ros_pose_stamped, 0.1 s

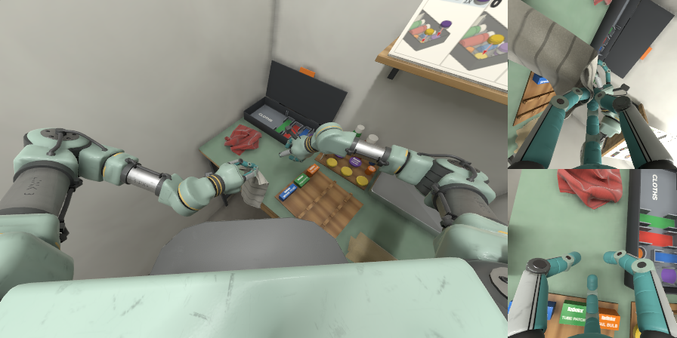R 564 -171 904, 45 35 -82, 42 -89 -15, 40, tips 0 -28 146, 24 14 147, -24 14 147. L 430 -18 996, 61 -67 -44, 79 42 45, 0, tips 0 5 148, 8 -7 149, -6 -3 148. Base. Head -3 56. Camera 97 -4 1492, 55 -3 -83, -5 -100 0
right_pose: {position: {x: 0.5642, y: -0.1712, z: 0.9044}, orientation: {x: -0.935, y: -0.188, z: -0.269, w: 0.134}}
right_gripper: {position: 0.0399}
right_thumb: {thumb_x: 0.0000, thumb_y: -0.0282, thumb_z: 0.1461}
right_index: {index_x: 0.0242, index_y: 0.0138, index_z: 0.1466}
right_middle: {middle_x: -0.0241, middle_y: 0.0139, middle_z: 0.1467}
left_pose: {position: {x: 0.4299, y: -0.0175, z: 0.9961}, orientation: {x: 0.530, y: 0.661, z: -0.082, w: 0.525}}
left_gripper: {position: 0.0000}
left_thumb: {thumb_x: 0.0000, thumb_y: 0.0052, thumb_z: 0.1483}
left_index: {index_x: 0.0084, index_y: -0.0070, index_z: 0.1491}
left_middle: {middle_x: -0.0062, middle_y: -0.0027, middle_z: 0.1484}
base: {forward: 0.0000, left: 0.0000, turn_left: 0.000}
head: {pan: -0.053, tilt: 0.979}

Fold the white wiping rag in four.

right_pose: {position: {x: 0.5642, y: -0.1712, z: 0.9043}, orientation: {x: -0.935, y: -0.188, z: -0.269, w: 0.134}}
right_gripper: {position: 0.0403}
right_thumb: {thumb_x: 0.0000, thumb_y: -0.0283, thumb_z: 0.1461}
right_index: {index_x: 0.0247, index_y: 0.0143, index_z: 0.1465}
right_middle: {middle_x: -0.0238, middle_y: 0.0141, middle_z: 0.1467}
left_pose: {position: {x: 0.4544, y: -0.0447, z: 0.9866}, orientation: {x: 0.548, y: 0.681, z: -0.072, w: 0.481}}
left_gripper: {position: 0.0470}
left_thumb: {thumb_x: 0.0000, thumb_y: -0.0261, thumb_z: 0.1257}
left_index: {index_x: -0.0291, index_y: 0.0167, index_z: 0.1141}
left_middle: {middle_x: 0.0302, middle_y: 0.0175, middle_z: 0.1140}
